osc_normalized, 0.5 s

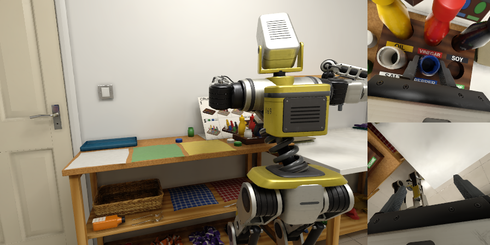R 260 -360 192, 0 0 -100, -26 -97 0, 110. L 413 -81 53, 52 10 -85, 20 -98 0, 43. Base. Camera -730 395 301, 99 -3 -15, -4 -100 -4

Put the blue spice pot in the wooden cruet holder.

[0.000, 0.000, 0.000, 0.000, 0.000, 0.000, -1.00, 0.000, 0.000, 0.000, 0.000, 0.000, 0.000, -0.01, 0.000, 0.000, 0.000]
